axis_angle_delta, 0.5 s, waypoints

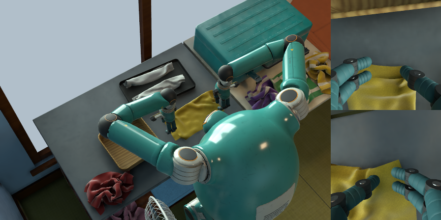R 340 -185 823, -2 1 -100, -100 8 2, 16, tips 0 -18 146, 12 16 146, -12 16 147. L 372 93 823, 0 0 -100, 100 -8 0, 40, tips 0 29 145, 12 -28 147, -12 -28 147. Base. Camera -393 620 2466, 43 -29 -85, -53 -85 2

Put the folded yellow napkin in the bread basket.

right position: -1.5 2.1 3.7; rotation: 0.00 0.00 -1.00 30.6; gripper: 3.9; thumb: 0.0 -1.2 0.0; index: 0.0 1.2 0.0; middle: 0.0 1.2 0.0
left position: 3.0 -3.5 3.8; rotation: 0.02 0.01 -1.00 30.6; gripper: 4.0; thumb: 0.0 0.0 0.0; index: 0.0 0.0 0.0; middle: 0.0 0.1 0.0
